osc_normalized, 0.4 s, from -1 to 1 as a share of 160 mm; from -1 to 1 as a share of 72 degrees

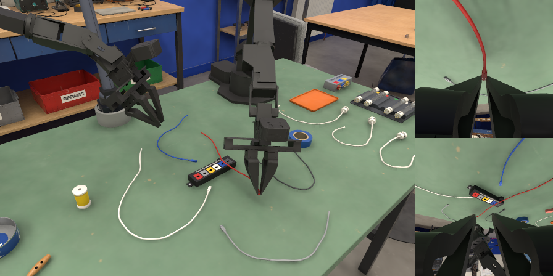R 290 23 938, 48 45 -75, -71 70 -4, 20. L 501 139 845, 44 -31 -84, 53 85 -4, 5. Camera 816 -196 1268, -69 46 -56, 54 84 1

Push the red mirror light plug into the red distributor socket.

[0.114, 0.192, -0.004, -0.009, 0.001, -0.006, 0.38, -0.124, -0.027, 0.060, -0.109, 0.224, 0.214, 1.00]
